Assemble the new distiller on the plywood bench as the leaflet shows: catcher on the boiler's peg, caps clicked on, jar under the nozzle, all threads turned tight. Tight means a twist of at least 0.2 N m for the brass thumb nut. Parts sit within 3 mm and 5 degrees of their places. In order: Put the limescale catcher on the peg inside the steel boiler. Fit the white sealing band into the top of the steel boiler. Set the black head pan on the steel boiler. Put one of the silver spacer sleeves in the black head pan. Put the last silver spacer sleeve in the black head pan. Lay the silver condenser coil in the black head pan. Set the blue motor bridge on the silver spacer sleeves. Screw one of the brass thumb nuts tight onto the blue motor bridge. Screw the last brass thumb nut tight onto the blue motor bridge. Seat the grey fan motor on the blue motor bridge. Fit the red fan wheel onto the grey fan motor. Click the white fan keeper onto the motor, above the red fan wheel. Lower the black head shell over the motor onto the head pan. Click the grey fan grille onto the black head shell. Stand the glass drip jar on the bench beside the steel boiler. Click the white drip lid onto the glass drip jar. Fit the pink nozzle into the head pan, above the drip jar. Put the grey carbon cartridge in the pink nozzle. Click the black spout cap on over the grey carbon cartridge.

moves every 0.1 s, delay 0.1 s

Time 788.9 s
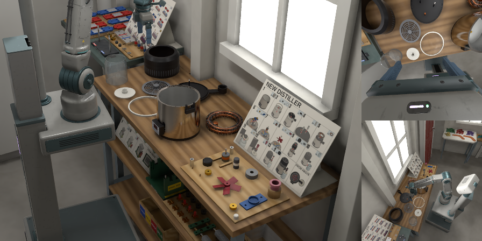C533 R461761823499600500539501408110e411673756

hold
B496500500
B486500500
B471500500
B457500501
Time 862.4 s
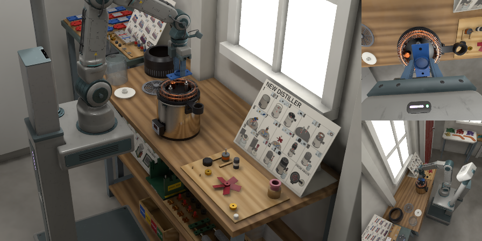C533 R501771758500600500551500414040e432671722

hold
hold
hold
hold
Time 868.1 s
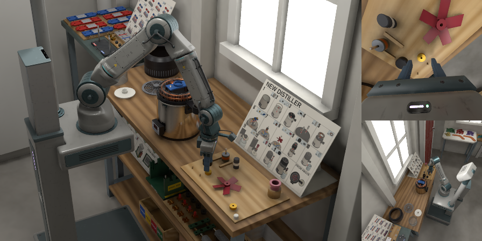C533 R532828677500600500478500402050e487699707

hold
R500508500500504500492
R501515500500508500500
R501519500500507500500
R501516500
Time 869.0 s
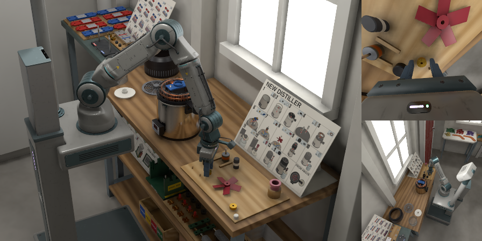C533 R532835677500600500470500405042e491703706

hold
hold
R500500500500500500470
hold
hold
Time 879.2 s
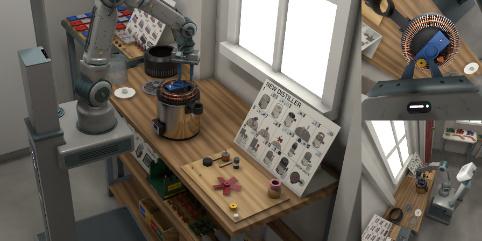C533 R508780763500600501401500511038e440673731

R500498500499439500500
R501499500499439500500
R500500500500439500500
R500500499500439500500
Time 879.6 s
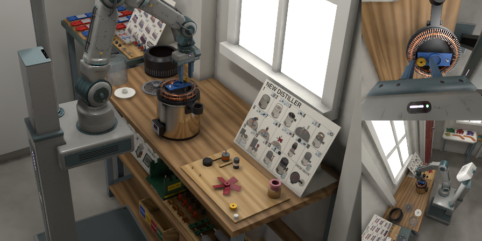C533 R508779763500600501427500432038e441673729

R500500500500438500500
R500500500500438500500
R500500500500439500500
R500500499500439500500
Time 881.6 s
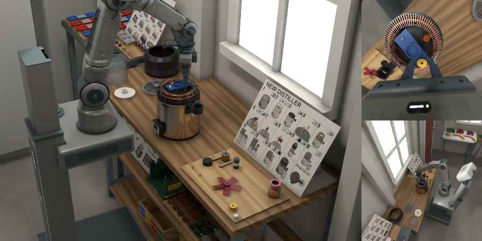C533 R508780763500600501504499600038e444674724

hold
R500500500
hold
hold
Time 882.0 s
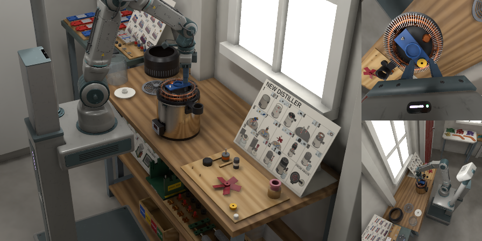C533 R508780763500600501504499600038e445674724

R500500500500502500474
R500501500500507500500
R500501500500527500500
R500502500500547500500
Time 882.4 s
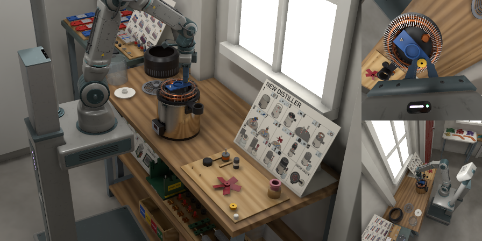C533 R508780763500600501512499599025e444674724

R500502500500559500500
R500502500501562500500
R500502500501562500500
R500502500500562500500
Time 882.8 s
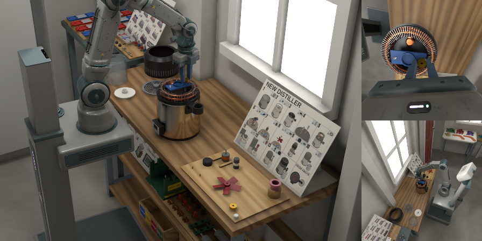C533 R508780763500600501586499551025e444674725

R500502500500562500500
R500502500500562500500
R500501500500562500500
R500501500500562500500
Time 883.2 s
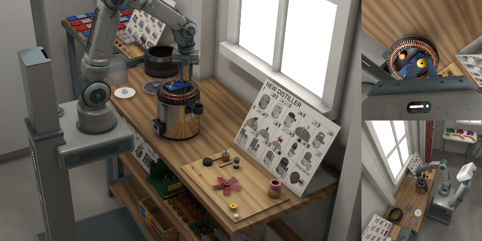C533 R508780763500600501597500477025e443674726

R500501499501562500500
R500501499501561500500
R500501499501561501500
R500501499500561501500
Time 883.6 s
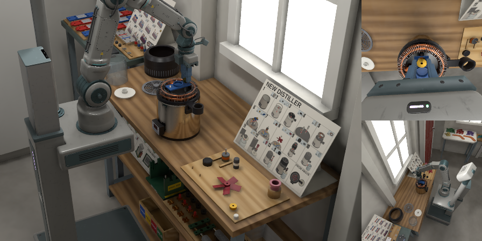C533 R509780763501600501546500411025e442673728

R499501499500562501500
R499501499501562500500
R499501500500561500500
R499501500500561500500
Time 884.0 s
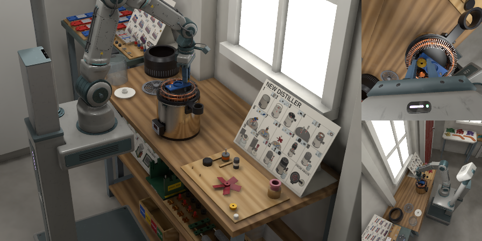C533 R509780762500600501461501408025e442674729

R499501500501561501500
R499501500501562501500
R499501500501562500500
R499501500500561500500
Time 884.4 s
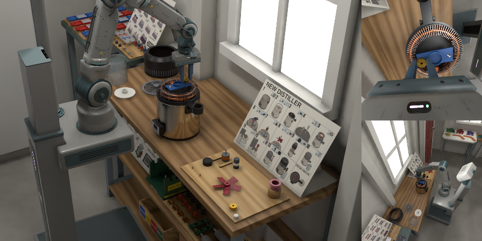C533 R508780762500600501405500470025e441674730

R499501500500561501500
R499501500500557501500
R499501500500537500500
R499501500500515500500
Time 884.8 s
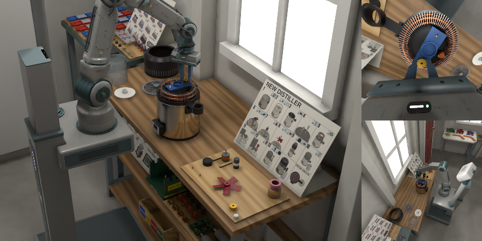C533 R508780762500600501414500552025e440674732

hold
hold
R499500500500498500513
R499499500500493500500
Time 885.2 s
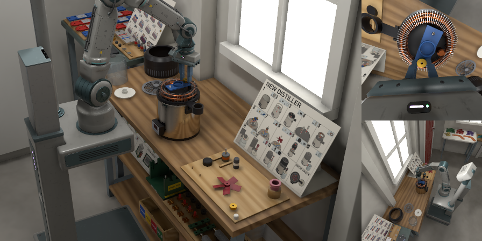C533 R508780762500600501416500554028e440674732

R500498500500473500500
R501498499500452500500
R501498500500441500500
R500497500500439500500
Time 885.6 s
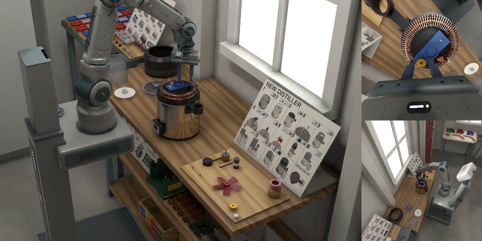C533 R508780762500600501401500511038e440673731

R500498500500439500500
R500499500500439500500
R500500500500439500500
R500500500500438500500
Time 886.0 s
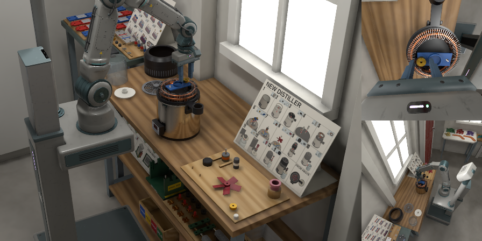C533 R508779762500600501435501424038e441673729

R500500500499438500500
R501500500499439499500
R500500500500439500500
R500500500500439500500
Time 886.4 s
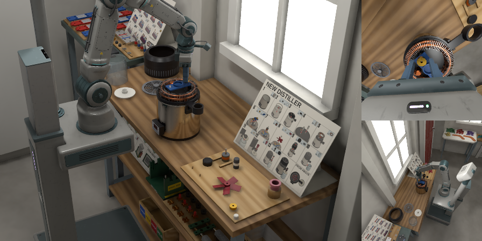C533 R508779762500600501516501401038e442673728

R500500500500439500500
R500500500500439500500
R500500499500439500500
R500500500500439500500
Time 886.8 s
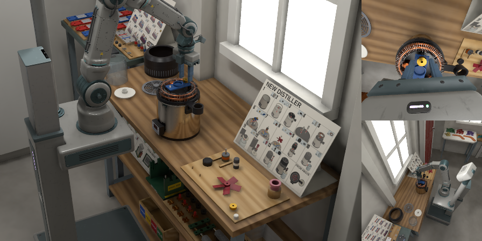C533 R508779763500600501580501439038e442673727

R500500500500439499500
R500500500500438499500
R500500500499438500500
R500501500499439500500
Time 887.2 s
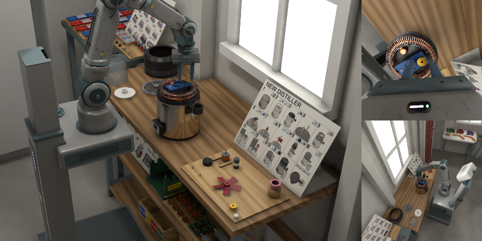C533 R508779762500600501595500532038e443673726

R501501500500439500500
R500502500500439500500
R500502500500439500500
R500502500500443500500
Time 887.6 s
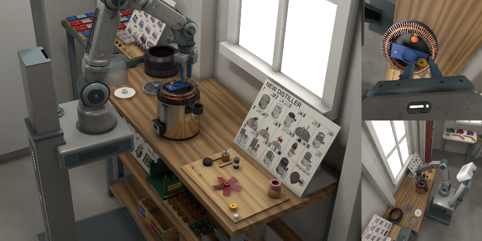C533 R508780762500600501547500588038e444673725

R500501499500463499500
R500501500500485499500
R500500500500497500500
hold
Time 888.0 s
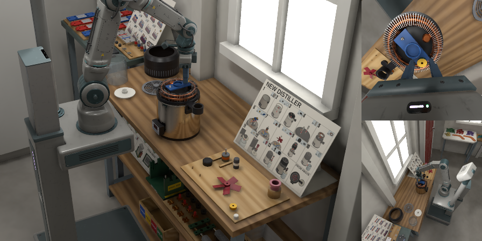C533 R508780762500600501504499600038e444674724

hold
hold
R500500500500502500474
R500501500500507500500
R500501500500527500500
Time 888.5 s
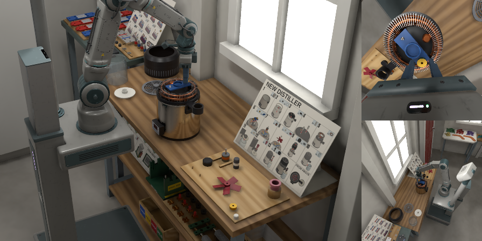C533 R508780762500600501505499600029e444674724

R500502500500548500500
R500502500501559500500
R500502500501561500500
R500502500500562500500
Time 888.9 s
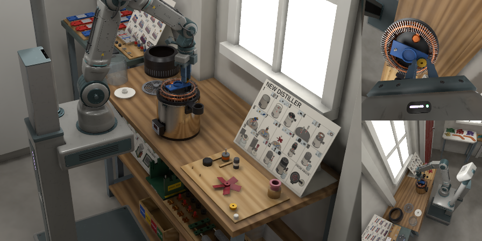C533 R508780762500600501565499576025e444674725

R500502500500562500500
R500502500500562500500
R500502500500562500500
R500502500501562500500
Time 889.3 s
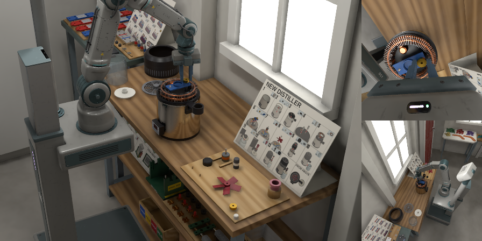C533 R508780762500600501600500510025e443674726

R500502500501562500500
R500502500501562501500
R500502500500562501500
R500502500500562501500
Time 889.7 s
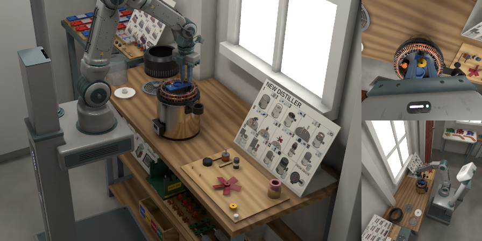C533 R508780762500600501572500430025e443673727

R500502500500562500500
R500502500501562500500
R500502500501562500500
R500502500501562500500
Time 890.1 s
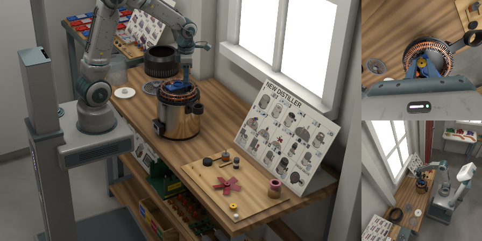C533 R508780762500600501493501400025e442674729

R500501500501562501500
R499501500501562501500e497500507
R499501500500562500500
R499501500500561500500
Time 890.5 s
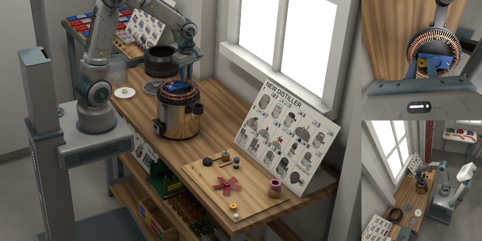C533 R508780762500600501419500441025e441674730

R499501500500561500500
R500501500500561500500
R499501500500558501500
R499501500500538500500
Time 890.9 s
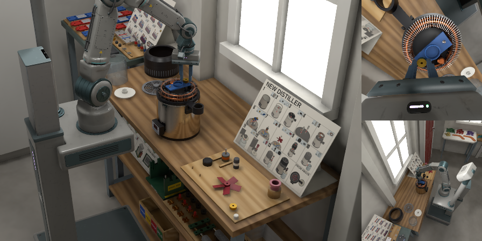C533 R508780762500600501403500523025e440674732

hold
hold
hold
R500500500500498500513
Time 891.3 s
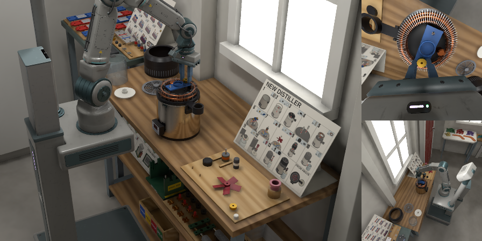C533 R508781762500600501416500554025e440674733

R500500500500493500500
R500499500500473500500
R500497500500452500500
R500497500500441500500
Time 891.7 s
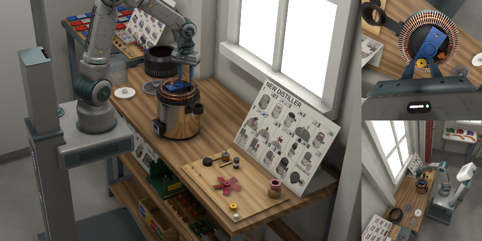C533 R508780762500600501402500522038e440674732

R500497500500439500500
R500499500500439500500
R500499500500439500500
R500500500500439500500
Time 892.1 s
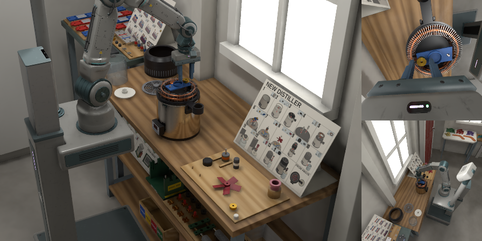C533 R508779762500600501414501449038e440673731

R501500500500438500500
R501500499500438500500
R500500499500439500500
R500500500500439499500
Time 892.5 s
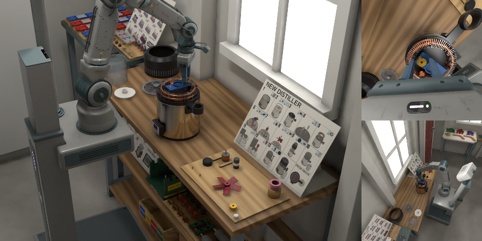C533 R508779762500600501494501400038e441673729

R500500500499439499500
R500500500499439500500
R500500500500439500500
R500500500500439500500
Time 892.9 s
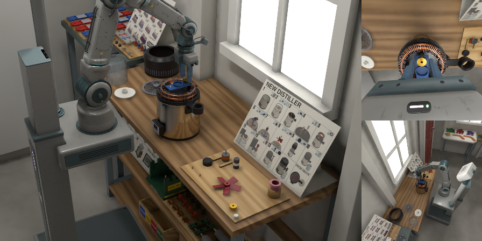C533 R508779762500600501564501424038e442673728

R500500500500439500500
R500500500500438500500
R500500500500438500500
R500500499500439499500
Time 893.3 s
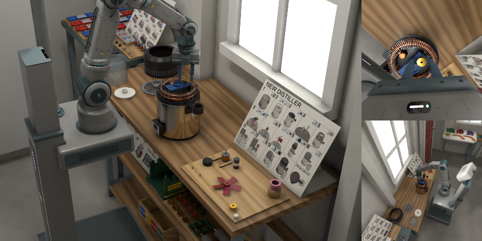C533 R508779762499600501599500511038e443673727

R500500500500439499500
R500501500500439500500
R500502500499439500500
R500503500500439500500
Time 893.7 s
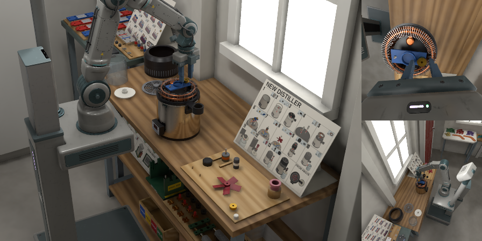C533 R508780762500600501565500576038e443673726

R500502500500443500500
R500501499500463500500
R500500500500485499500
R500500500
